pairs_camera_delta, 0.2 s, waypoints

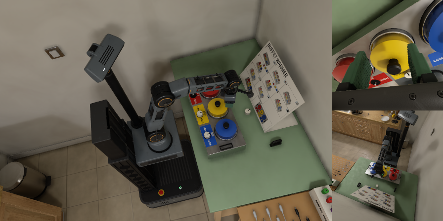R 341 -56 1364, 16 48 86, -15 87 -46, 58. Base. Camera 2240, -17 -49 -86

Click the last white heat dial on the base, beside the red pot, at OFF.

position x=+49 y=+12 z=+31 rotation rx=-0.1 ry=-0.1 rz=-0.7 | base forward=+0 left=+0 turn_left=+0.0
